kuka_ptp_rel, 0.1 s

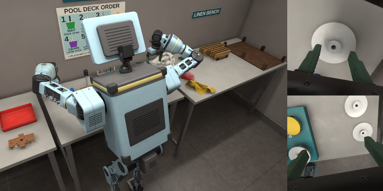R joints 142 85 -97 124 107 -109 41, 332 -413 264, 0 0 -100, 0 -100 0, 110. L joints 111 28 -109 58 -79 74 -58, 629 267 44, 0 0 -100, 100 5 0, 54. Torso joints 457. Base. Camera -707 514 1086, 59 -49 -64, -58 -81 9

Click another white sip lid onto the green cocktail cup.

L: PTP_REL {A1 -0.31, A2 0.07, A3 -0.07, A4 0.08, A5 -0.13, A6 -0.35, A7 0.04}
